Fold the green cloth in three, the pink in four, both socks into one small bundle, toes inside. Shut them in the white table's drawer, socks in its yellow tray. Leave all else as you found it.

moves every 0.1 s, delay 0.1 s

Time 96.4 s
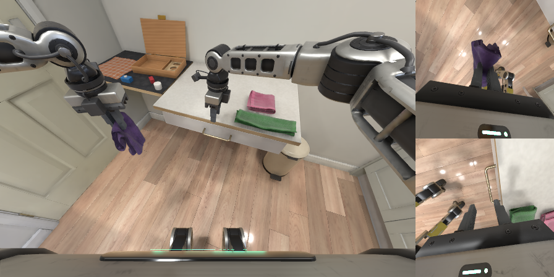C552 R507597352499600500534501594041e562528307 L433578320500600500599500515011e382513270 E500552

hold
R500501500501500500497
R501507500506500497500
R502516500512500495500
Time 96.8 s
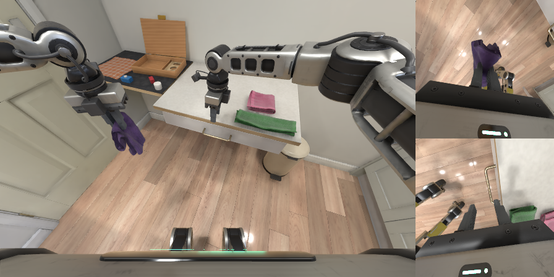C552 R507597352500600501534499594041e562528307 L433578320500600500599500515011e382513270 E500552

R502527499515500494500
R503536497516500495500
R503543497516500495494
R504546499515500495493e491518500
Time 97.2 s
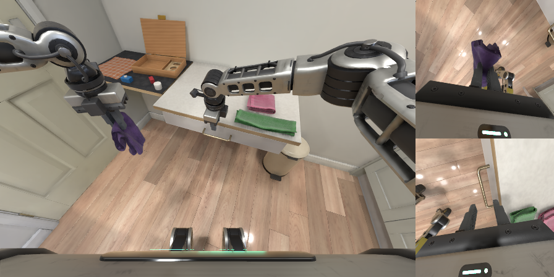C552 R508610351508597523533476591031e563530306 L433578320500600500599500515011e382513270 E500552

R504545503513500495500e487520499
R505542507510500496500e486523498
R505537510505500498500e487523497
R504530510
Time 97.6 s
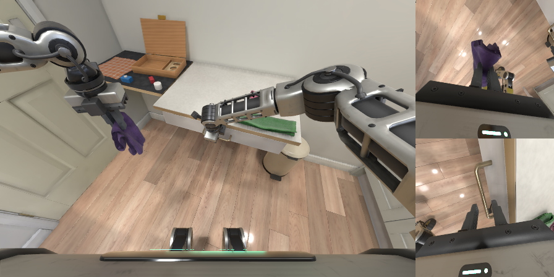C552 R510629353514591539531459586031e558539306 L433578320500600500599500515011e382513270 E500552

R503522509
R503516506501500500485
R502508503
R501502501500501500485
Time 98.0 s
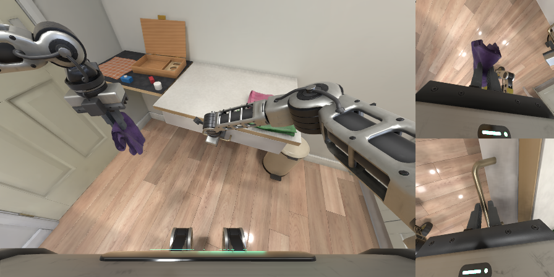C552 R512638356515591540531458585016e555546305 L433578320500600500599500515011e382513270 E500552

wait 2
R500500500500500500500
R499500499
R496500491
R493500481
